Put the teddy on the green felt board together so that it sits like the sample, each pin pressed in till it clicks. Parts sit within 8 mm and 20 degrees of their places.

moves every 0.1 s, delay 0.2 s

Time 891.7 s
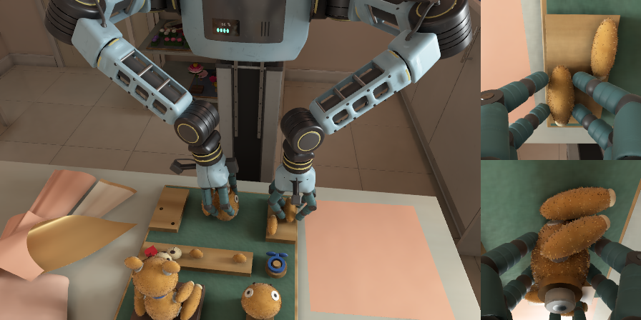C541 R491655391521598498512500599039t519473631i519528632m481529631r481473631e423561425 L529658388500600500401500512020t519518631i519481631m481482631r481518631e589562413

Rt500524490i500464483m500463483r500535484 Lt500495498i500508497m500509497r500491497
Rt500517494i500473489m500472489r500526490 Lt500487494i500522489m500524489r500476489
Rt499514496i500476491m500475491r500522492 Lt500484492i500527485m500529486r500471486
R499498501 L500499501t500484492
R499491501 L500493501i500525487m500526487
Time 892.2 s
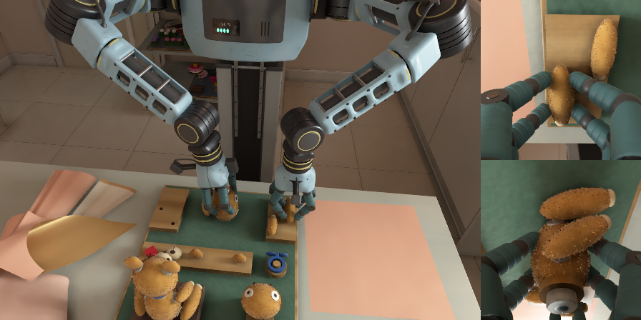C541 R491655391521598498512500599034t519475630i519526631m481527631r481475630e423561425 L529658388500600500401500512013t519514631i519485631m481484631r481516631e589562413

R499483502500500499500 L500487501i500525486m500527486r500473486
R499479505499500493500 L499481501i500526486
R498479509498500485500 L499477501500500501500r500472485
R497482513497500477500t499516495i500474490m500473490r500524491 L498473502502500506500t500484492i500527485m500528485r500471485
R497485516497499472500t499519494i500470488m500469488r500528489 L498471505504501512500
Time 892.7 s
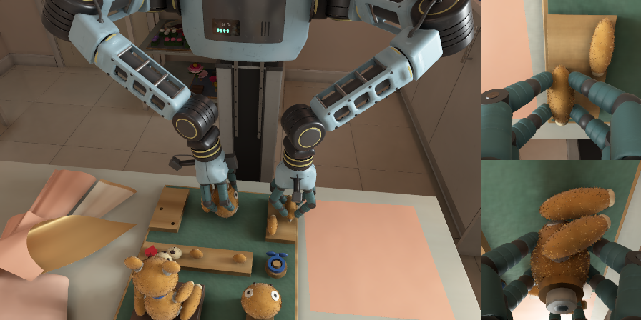C541 R491651391522597498513500599035t519475630i519526631m481527631r481475630e421559426 L529655388500600500401500512011t519513630i519486631m481485631r481516631e590561413

R497488518496500469500t499521492i500467485m500466485r500531486 L497471509509502524500t499482491i500529483m500530483r500470483
R498489519496500467500t500522492i500465484m500464484r500533485 L496473513512502535500t499480490i500532480m500533480r500467480
R497490519496500466500 L496475515515503543500t499479489i500534478m500535478r500465478
R497491518496500467500 L495475515516502547500t500479489
R496492515496501470500 L487476516516502548500
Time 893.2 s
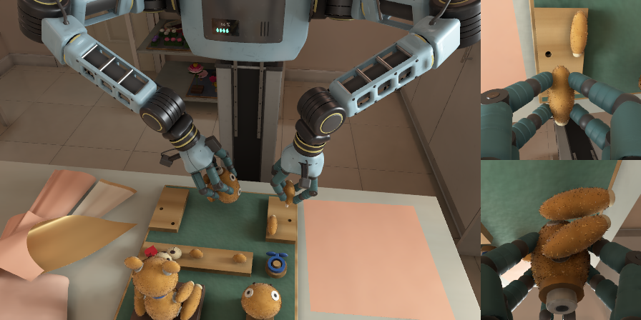C541 R491645396555583494512499599034t519475630i519526631m481527631r481475630e402565436 L527645391479598508403479512011t519513630i519486631m481485631r481515631e601561419

R496494513496501475500 L479477517515502548500e520532521
R496496508497501483500 L470481516512501541500
L467486514510500532500
L474492510506500521500
R500499502500500498500
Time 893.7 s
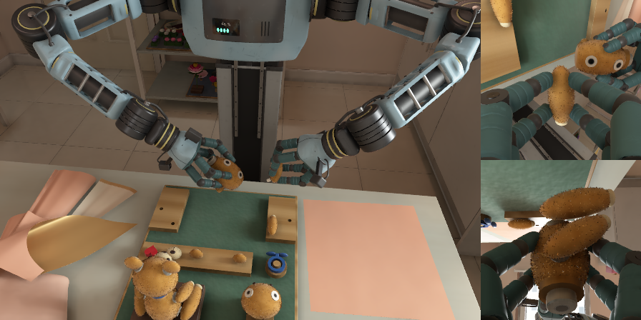C541 R490642402581557490512500599034t520475630i519525631m481526631r481475630e390581451 L520635398429565527434425506010t519513630i519486631m481485631r481515631e614573430

hold
hold
hold
R500500501
hold
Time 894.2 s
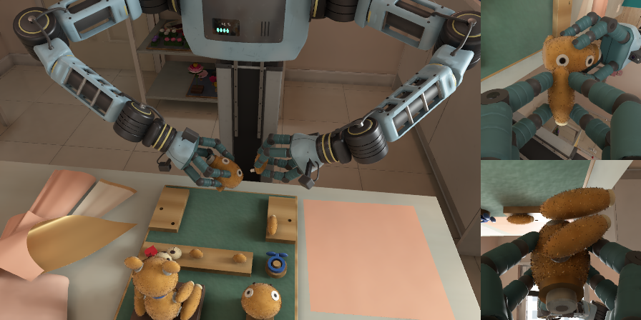C541 R490642402583554490512500599034t520475630i519525631m481526631r481475630e389583452 L514633400419550530448414501010t519513630i519486631m481485631r481515631e613577430

Ri501465483m501465483r501533485
Rt499521492i501465483m501465483r501533485 L497500501500501500500
Ri501465483m501465483r501533485 L493501501500503500500
Ri501466483m501465483r501533485 L489503502500504500500
Ri501466483m501465483r501533485 L487505504
Ri501466484m501465483r501533485 L487506505
Ri501466484m501465483r501533485 L488507506
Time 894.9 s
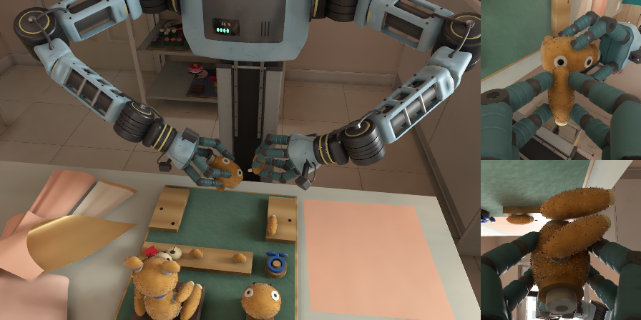C541 R490642402583554490512500599034t519475630i519525631m481526631r481475630e389583452 L512633400419549532449414502010t519513630i519486631m481485631r481515631e611578428

Ri501466484m501465483r501533485 L489506506
Ri501466484m501465483r502533485 L490506506
Ri502466484m502465483r502533485 L492505504
Ri502466484m502465483r502533485 L495503503
Ri502466484m502465483r502533485
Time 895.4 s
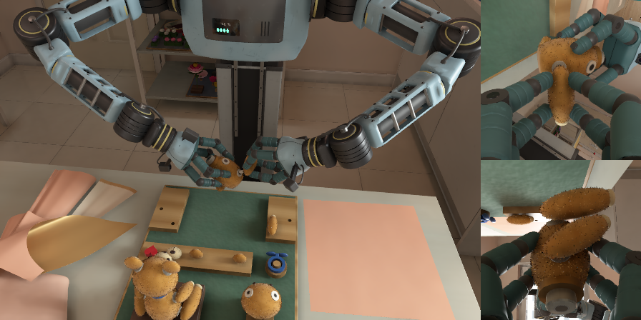C541 R490642402583554490512500599034t519475630i519525631m481526630r481475630e389583452 L507636402420550533449414503010t519513630i519486631m481485631r481515631e608579426

Ri502466484m502465483r502533485 L498500502
Ri502466484m502465483r502533485
Ri502466484m502465483r502533485 L499499501500500500500
Ri502466484m502465483r502533485
Ri502466484m502465483r502533485 L497501502
Ri502466484m502465483r502533485 L493504504
Ri502466484m502465483r502533485 L489506506
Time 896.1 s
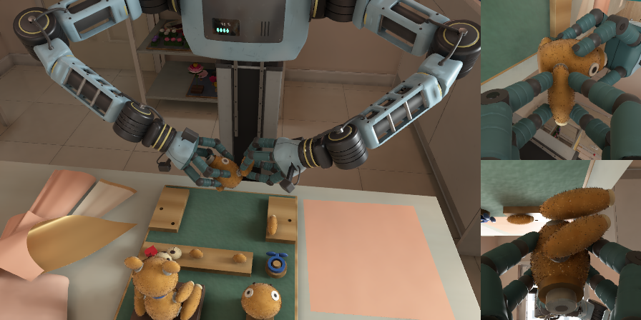C541 R490642402584554490512500599034t519475630i519525631m481526630r481475630e389583453 L506637402420550533448414503010t519513630i519486631m481485631r481515631e608580425

Ri502466484m502465483r502533485 L486508507
Ri502466484m502465483r502532485 L486508507
Rt499522492m500465484r500533484 L488507507
R506497500500500499500 L493503505
L500498502
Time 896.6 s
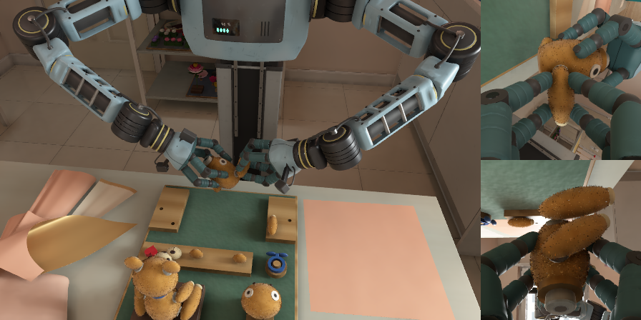C541 R489643403583555490512500599035t519474630i519525630m481526630r481475630e388583453 L503639403420550532448415503010t519513629i519486630m481485630r481515630e607581424

L506495499
L509493498
L509494498
L506495498
hold
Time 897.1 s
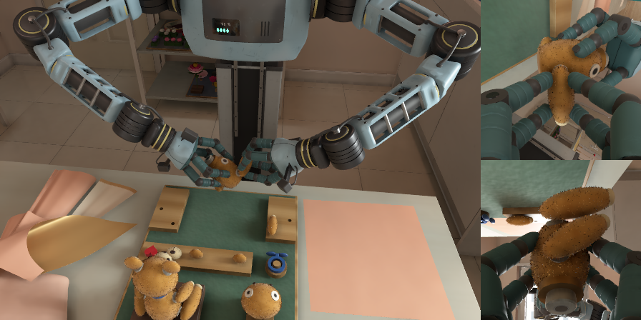C541 R490642402583554491511500599034t519475630i519525630m481526630r481475630e389583452 L505637403420550533448415503010t519513629i519486630m481485630r481515630e607580425

R499500501
L502498500
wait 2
L501499501t500489495i500519491m500519491r500481491
L499500501t500499500i500499500m500499500r500499500
Lt500502500i500498500m500498500r500502500
L501499500t500503500i500497500m500497500r500503500
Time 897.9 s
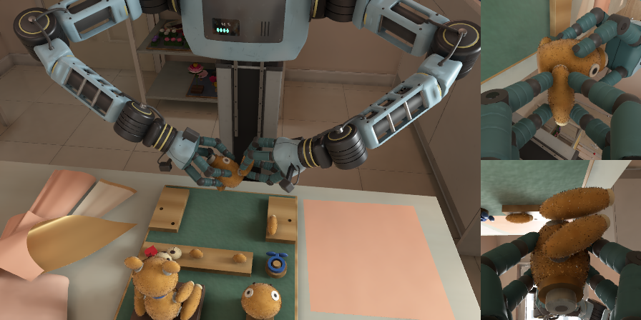C541 R491641402584554491511500599034t519475630i519525630m481526630r481475630e389583452 L506637402420550533448415503011t519513630i519486630m481485630r481516631e608580425

L509495498
L518490493500500499500t500502500
L523488487497499492500t500502500i500498500m500499500r500501500e507484504
L524491481494498484500t500503501i500497500m500499500r500501500e502474498
L518498476490498472500m500498500r500502500
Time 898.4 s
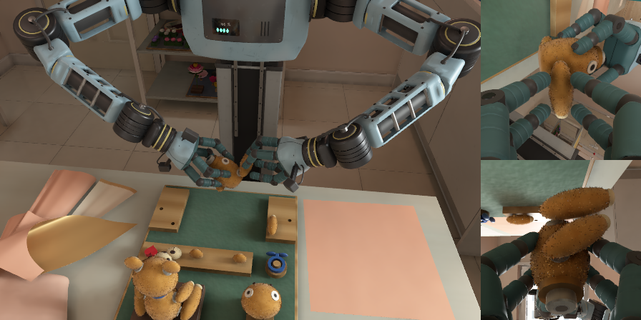C541 R490642402584554490512499599034t519475630i519525630m481526630r481475630e389583452 L509635401420550533448415503018t519517630i519483631m481481631r481519631e609580426

L512506472487497462500t499503501
L508510469484496455500
L506513467482495452500
L506515466481495451500
L505517467481495453500
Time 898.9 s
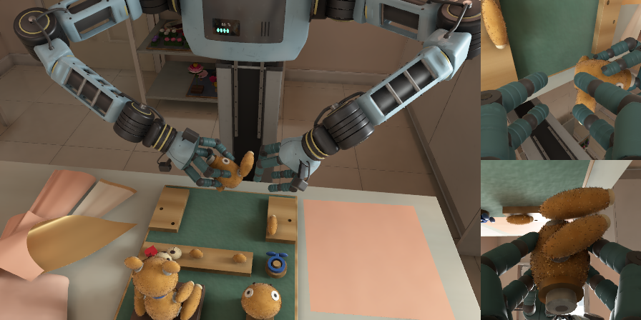C541 R490642402583554490512499599034t519475630i519525630m481526630r481475630e389583452 L515637391447582522418444511024t518520631i519480631m481480631r481520631e605567422

L504523473484496462500
L503528481488497472500e444492482
L502524489e463499489
hold
L500506499498500497500
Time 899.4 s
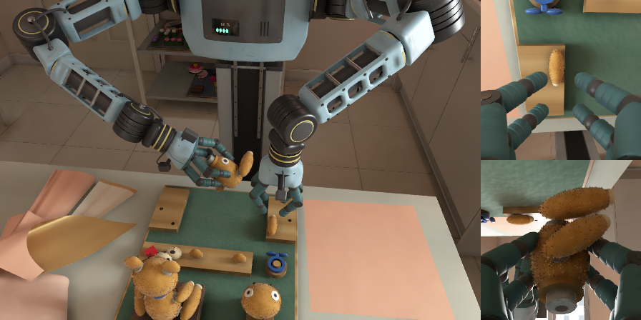C541 R490642402584554490512499599034t519475630i519525630m481526630r481475630e389583452 L518646380495600502401495512024t518520631i519480631m481479631r481521631e582555411

hold
hold
hold
L500513500e500516497
L500525499e497525495
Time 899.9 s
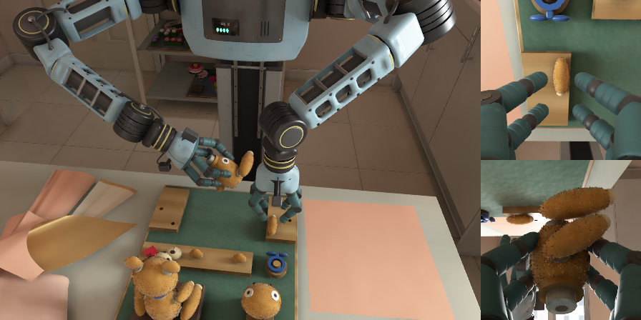C541 R490642402584554490512499599034t519475630i519525630m481526630r481475630e389583452 L518649379500600500401500512024t518520631i519480631m481479631r481521631e577555410

L500531499e496527495
L500528500
L500518501
hold
hold
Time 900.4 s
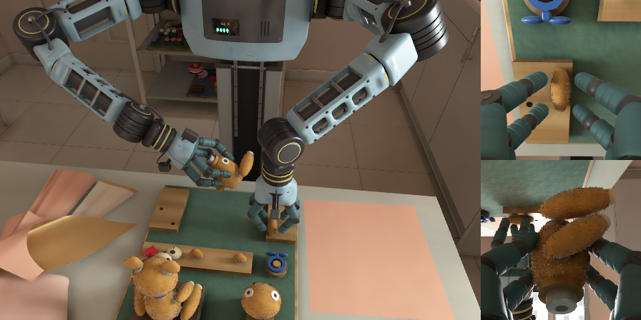C541 R490642402584554490512499599034t519475630i519525630m481526630r481475630e389583452 L518658378500600500401500512024t518520631i519480631m481479631r481521631e576562409

L501501501
hold
hold
Lt500496500i500504500m500504500r500496500
hold
Lt500496500i500504500r500496500
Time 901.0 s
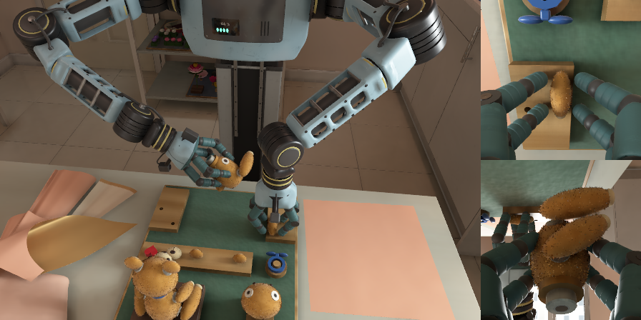C541 R490642402584554490512499599034t519475630i519525630m481526630r481475630e389583452 L518659378500600500401500512024t518520631i519480631m481479631r481521631e576563408

Lt500496500i500504500m500504500r500496500
Lt500496500i500504500m500504500r500496500
Lt500496500i500504500r500496500
Lt500495500i500504500m500504500r500496500
Lt500501500i500499500m500499500r500498500
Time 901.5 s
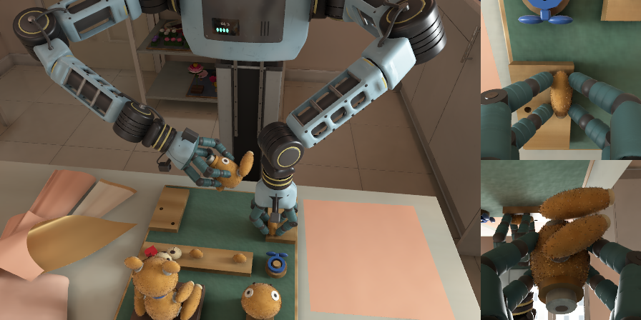C541 R490642402584554490512499599034t519475630i519525630m481526630r481475630e389583452 L518659378500600500401500512012t518514631i519485631m481485631r481515631e576563408

Lt500492497i500513495m500513495r500487495
Lt500483491i500527486m500526486r500474486
L500499501t500476486i500535477m500535477r500466478
L500493501i500533478m500534478
L500487501t500479488r500469479
L501481501
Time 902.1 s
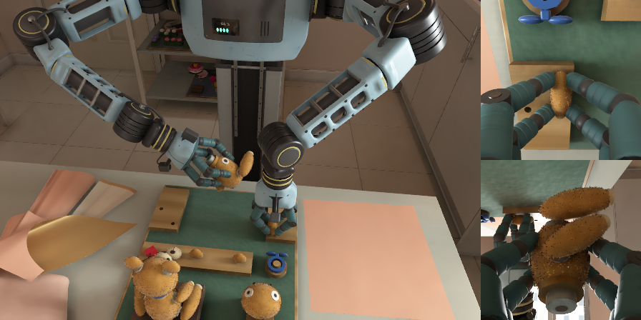C541 R490642402584554490512499599034t519475630i519525630m481526630r481475630e389583452 L518659378500600500401500512006t518511630i519488630m481487630r481511630e576563408

L501479502
L500474504500502501500
L500468509500505504500
L498458520500513510500
L497449533501521516500
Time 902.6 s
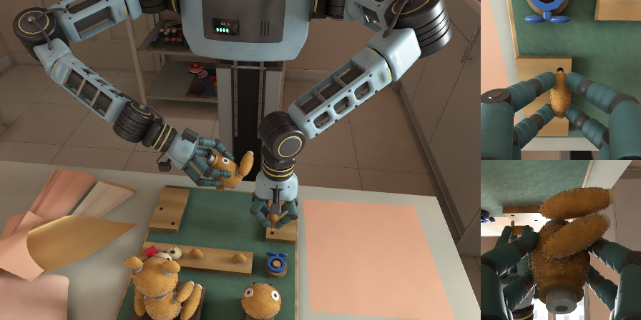C541 R490642402584554490512499599034t519475630i519525630m481526630r481475630e389583452 L518654379500600500401500512006t519511629i519489630m481488630r481511630e578560409

L494443543501527520500
L489441548501530523500
L476447547501529522500e530494517
L463456544501526519500e511495507
L457470535501519515500
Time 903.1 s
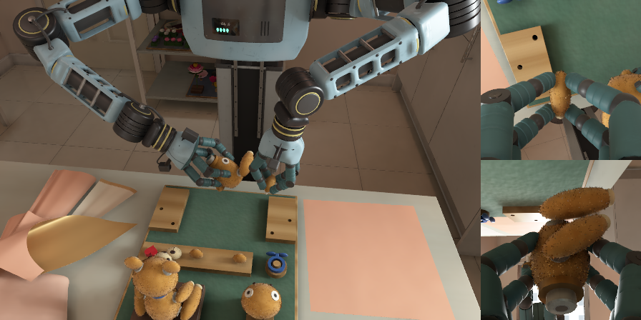C541 R490642402584554490512499599034t519475630i519525630m481526630r481475630e389583452 L516634390480598502409481537006t519511629i519489630m481488630r481511630e593554416

L458482526501513510500
L470491516501508506500
hold
hold
hold
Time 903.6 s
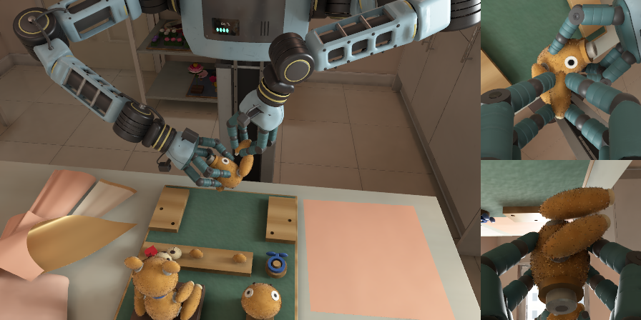C541 R490642402584554490512499599034t519475630i519525630m481526630r481475630e389583452 L501622403464593510426465558006t519511629i519489630m481488630r481511630e593552416

hold
L500500501
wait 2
L498503501
L496507500
L494511501
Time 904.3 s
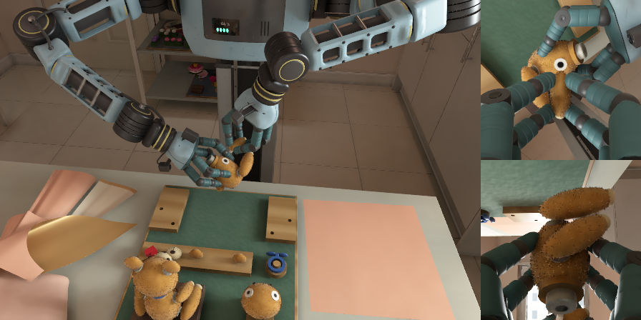C541 R490642402584554490512499599034t519475630i519525630m481526630r481475630e389583452 L500622404463592511428464559006t519511629i519489630m481488630r481511630e592552416

L494513501
L495513502
L496512502
L496511503
L496510503
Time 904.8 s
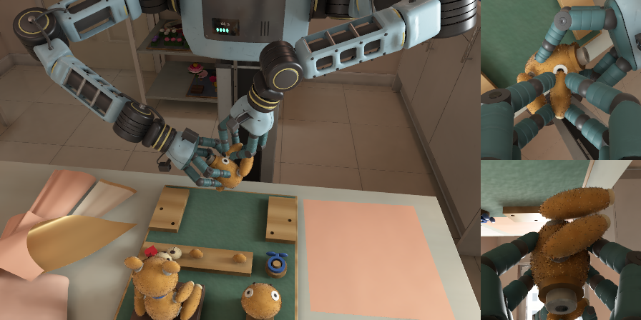C541 R490642402584554490512499599034t519475630i519525630m481526630r481475630e389583452 L497626404463592511428464559006t519511629i519489630m481488630r481511630e590554414

L497507502t500480490i500533478
hold
hold
L500501501
hold
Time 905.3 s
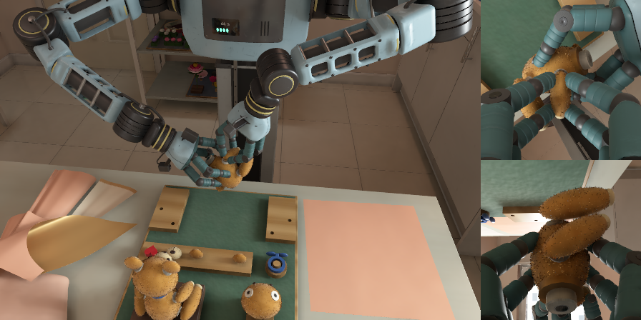C541 R490642402584554490512499599034t519475630i519525630m481526630r481475630e389583452 L496629404463592511428464559006t519511630i519489630m481488630r481511630e588555413

hold
L498505502
L496510503
L494514503
L494516503
L495514503
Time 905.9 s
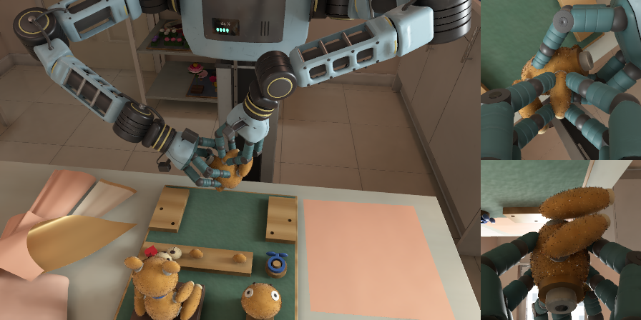C541 R490642402583554490512499599034t519475630i519525630m481526630r481475630e389583452 L495631404463592511428464559006t519511630i519489630m481488630r481511630e587556413

L497510503t500479488i500532479r500468479
L500503502
L503495501e501498501
L505490500e505494503
L505488500
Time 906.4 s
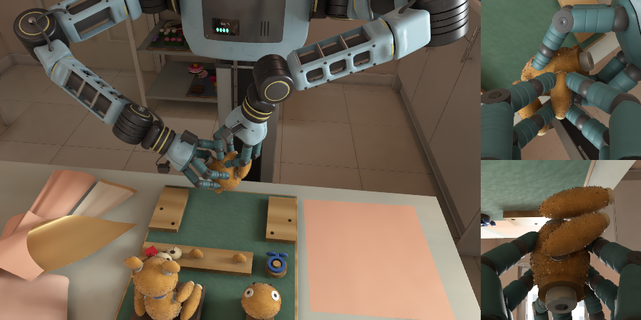C541 R489643403583554491512499599035t520475630i519525630m481526630r481476630e389584453 L495632404463592511428464559006t519511629i519489630m481488630r481511630e586557412

L504491500
L503493500
hold
R500502501
hold
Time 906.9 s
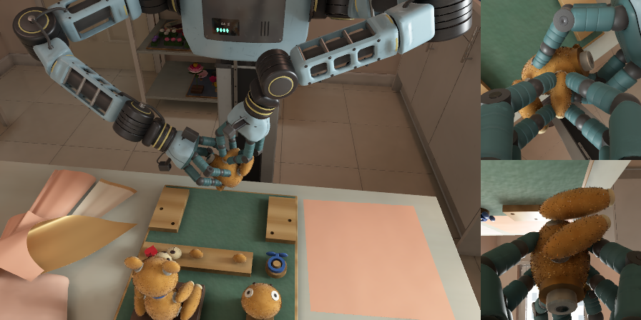C541 R490641402584554490512500599034t519475629i519525630m481526630r481475630e389583452 L496630404463592511428464559006t519511629i519489630m481488630r481511630e587555413

hold
L500498501t500489495i500517492m500518492r500483492
L500500501t500501500i500501500m500501500r500501500
Lt500502500i500498500m500498500r500502500
L501498501t500504500i500496500m500496500r500504500
L504490500t500511500i500489500m500490500r500511500
L508480499t500517501i500482500m500482500r500518500
L512472496t500515501m500485500
